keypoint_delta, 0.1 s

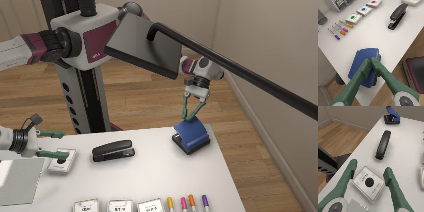R -318 625 546, 66 62 42, 39 19 -90, 70. L 109 622 684, -38 68 -62, -85 0 53, 0. Camera 1477, 1 64 77, 100 -1 0

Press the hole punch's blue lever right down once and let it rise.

R500499501500500500500500500 L508466513466500522534500480
